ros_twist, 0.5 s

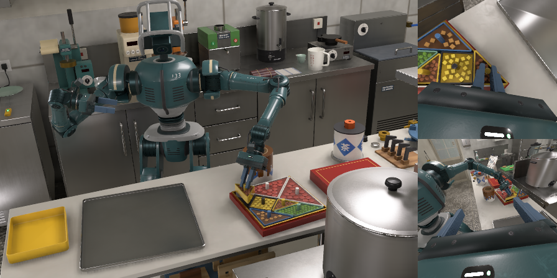R 431 -154 385, -13 96 -24, 98 16 10, 110. L 563 345 94, 54 -32 -78, -51 -86 -1, 13. Base. Camera 2067 320 1008, -90 -6 -43, -4 100 -6

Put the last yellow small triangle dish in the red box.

right_twist: {linear: {x: 0.000, y: 0.000, z: 0.000}, angular: {x: 0.00, y: 0.00, z: 0.00}}
right_gripper: {position: 0.110}
left_twist: {linear: {x: -0.002, y: -0.001, z: -0.041}, angular: {x: 0.00, y: 0.00, z: 0.00}}
left_gripper: {position: 0.000}
cmd_vel: {linear: {x: 0.000, y: 0.000}, angular: {z: 0.000}}
